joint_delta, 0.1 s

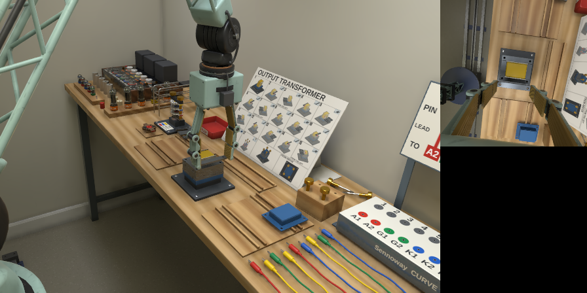R joints -25 34 114 0 32 -64, 652 293 122, 0 0 -100, 100 -1 0, 95. Torso joints 149. Camera 104 -513 639, 52 73 -45, 83 -56 5

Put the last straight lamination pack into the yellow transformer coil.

R499501503501495496494
